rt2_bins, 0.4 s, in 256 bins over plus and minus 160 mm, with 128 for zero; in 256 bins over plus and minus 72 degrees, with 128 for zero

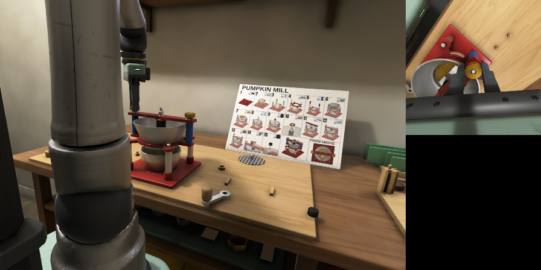R 360 183 1011, 0 1 -100, 67 74 0, 27. Base. Camera -199 -274 1117, 89 37 -26, 39 -92 5

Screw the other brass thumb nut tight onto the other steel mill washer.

0 128 128 128 128 128 98 254 128 128 128
